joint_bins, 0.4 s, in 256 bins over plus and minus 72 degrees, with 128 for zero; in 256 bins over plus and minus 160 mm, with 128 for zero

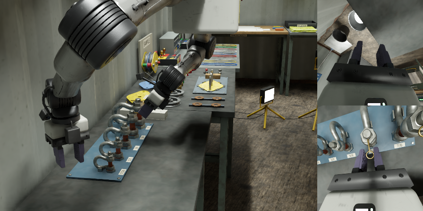R joints 1 44 -73 126 -26 -78 86, 243 -172 115, 62 -3 -79, -6 -100 -1, 20. L joints 49 73 -93 120 55 -61 11, 316 366 170, -1 0 -100, -72 -70 1, 38. Torso joints 761. Base. Camera -77 1221 597, 18 -94 -31, -98 -18 -2

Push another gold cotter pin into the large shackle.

131 127 131 126 133 130 126 0 128 128 128 128 128 128 128 104 128 128 128 128
